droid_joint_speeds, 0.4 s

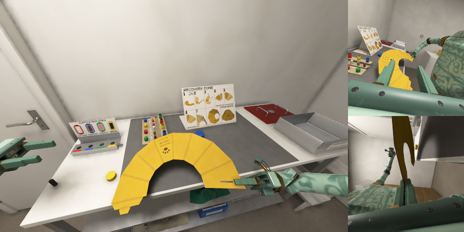R joints 64 81 -111 96 -13 83 -98, 321 -298 97, 17 99 0, 32 -6 -94, 1. L joints 83 75 -93 83 -29 98 -131, 443 319 275, 1 -100 0, -100 -1 6, 50. Torso joints 373. Base. Camera 141 -17 550, 82 -16 -55, -20 -98 0

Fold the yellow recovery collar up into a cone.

[0.41, 0.03, 0.26, 0.18, -0.17, -0.17, -0.14, 1.00, 0.00, 0.00, 0.00, 0.00, 0.00, 0.00, 0.00, 0.54, -0.001, 0.000, 0.000, 0.000]
